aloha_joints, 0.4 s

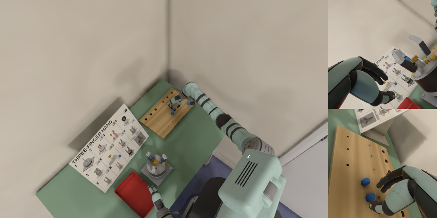R joints 39 38 12 51 85 -91 -34, 570 -444 856, 0 1 -100, 79 62 1, 27, tips 13 19 104, 20 59 105, 5 60 105. L joints 44 62 -85 141 -21 -77 119, 379 94 955, 62 -32 -72, -64 32 -70, 24, tips 13 -21 104, 18 -58 105, 4 -58 105. Torso joints 283. Base. Camera 196 250 2086, 30 -44 -85, -84 -54 -1
[0.766, 1.074, -1.481, 2.452, -0.368, -1.345, 2.082, 0.30, 0.013, -0.021, 0.104, 0.018, -0.058, 0.105, 0.004, -0.058, 0.105, 0.685, 0.663, 0.212, 0.889, 1.478, -1.584, -0.585, 0.34, 0.013, 0.019, 0.104, 0.020, 0.059, 0.105, 0.005, 0.060, 0.105, 0.283, 0.000, 0.000, 0.000]

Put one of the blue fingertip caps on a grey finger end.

[0.766, 1.074, -1.481, 2.452, -0.368, -1.345, 2.082, 0.30, 0.013, -0.021, 0.104, 0.018, -0.058, 0.106, 0.004, -0.058, 0.105, 0.687, 0.652, 0.211, 0.854, 1.470, -1.560, -0.629, 0.34, 0.013, 0.019, 0.104, 0.020, 0.059, 0.105, 0.005, 0.060, 0.105, 0.283, 0.000, 0.000, 0.000]
